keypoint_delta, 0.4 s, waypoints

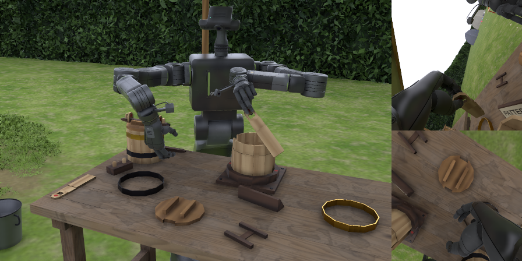R -81 445 1229, 51 48 71, -20 87 -45, 54, tips 15 12 124, 24 81 126, 6 81 125, -10 40 66, -21 39 60. L 195 341 1301, 37 68 -63, 35 53 77, 4, tips 15 -38 125, 24 -56 125, 6 -57 125, -10 -42 56, -22 -42 51. Base. Camera 638, 0 31 95, 100 0 0

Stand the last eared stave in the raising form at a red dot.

R420507524430563510463531477i500500500m500499500r500500499l500500500 L527490488505516531522520536t501489497i499505498m500505498r500501501l501501501 B500500500
